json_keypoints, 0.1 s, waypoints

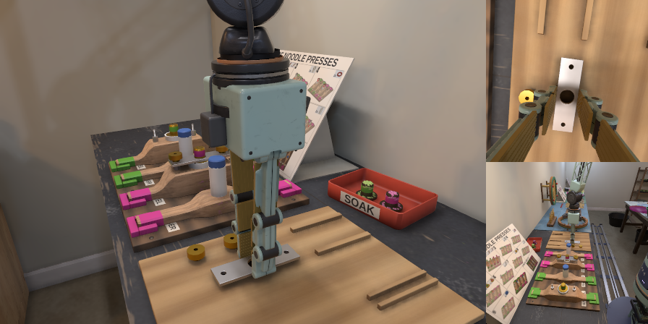R 580 -327 28, 0 0 -100, 0 -100 0, 35. Camera 398 -697 329, 38 85 -37, 90 -42 -3
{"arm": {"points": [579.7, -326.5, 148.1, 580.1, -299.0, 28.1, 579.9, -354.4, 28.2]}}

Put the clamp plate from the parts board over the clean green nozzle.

{"arm": {"points": [578.6, -304.6, 202.3, 578.8, -282.0, 82.3, 579.0, -326.9, 82.3]}}
